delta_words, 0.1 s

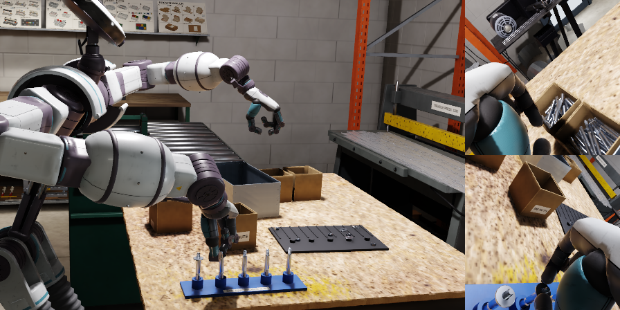R -1 535 1339, 13 99 2, 35 -7 94, 7, tips 24 38 133, 27 74 135, 8 55 82. L 130 393 2149, 0 100 0, -100 0 0, 8, tips 24 -38 133, 26 -79 136, 9 -54 93. Base. Camera 615, 1 21 98, 100 -4 0

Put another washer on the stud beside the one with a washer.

R right 0 close 3t500501500i500499500m500500500 L right 0 close 1t500500500i500500500m500500500 B500500500
